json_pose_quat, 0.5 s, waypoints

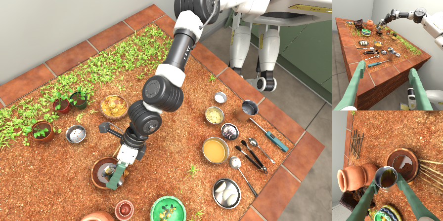R 841 -740 94, 52 -33 -79, -81 11 -58, 43. L 587 122 245, 4 -93 -37, -98 -10 15, 124. Camera 941 -657 811, -44 10 -89, -2 99 12
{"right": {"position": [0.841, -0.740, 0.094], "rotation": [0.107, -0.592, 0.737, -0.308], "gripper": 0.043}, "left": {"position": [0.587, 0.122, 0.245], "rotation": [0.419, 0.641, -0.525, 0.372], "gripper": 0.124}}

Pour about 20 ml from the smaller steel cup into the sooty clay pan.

{"right": {"position": [0.844, -0.745, 0.094], "rotation": [0.198, -0.491, 0.788, -0.313], "gripper": 0.033}, "left": {"position": [0.586, 0.122, 0.245]}}
